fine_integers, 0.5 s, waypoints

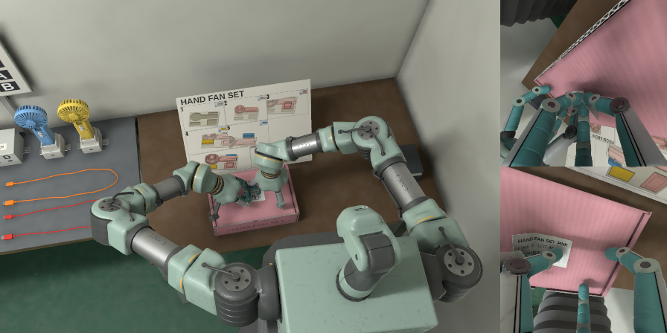R 445 82 896, -1 -7 -100, -19 -98 7, 73, tips 0 -44 146, 39 23 147, -39 23 146. L 431 166 901, 4 -58 -82, 2 82 -57, 0, tips 0 8 146, 6 -4 146, -6 -3 146. Base. Camera -180 218 2299, 46 -5 -89, -10 -99 0
44479,8243,89601,30568,-2972,-42,7301,0,-4367,14607,3866,2266,14692,-3889,2270,14631,43119,16619,90100,164,29540,-9347,0,0,803,14599,557,-370,14600,-560,-333,14588,0,0,0

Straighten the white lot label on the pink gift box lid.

44399,8086,89133,30395,-2948,-131,7434,0,-4624,14705,3893,2292,14696,-3900,2286,14671,43045,17779,90342,169,29536,-9364,3024,0,2907,14599,2239,-1291,14648,-2485,-1429,14581,3,-8,-4
